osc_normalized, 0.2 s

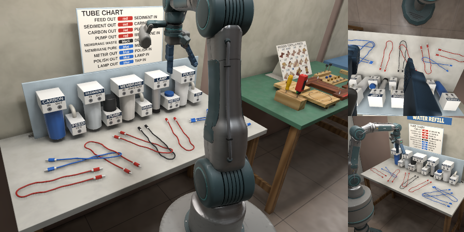R 529 -49 445, 0 0 -100, 0 100 0, 90. Base. Camera -393 339 796, 80 -36 -49, -38 -92 6

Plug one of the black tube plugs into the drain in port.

[-0.003, 0.006, 0.002, 0.000, 0.000, 0.000, -1.00, 0.310, -0.128, -0.001]
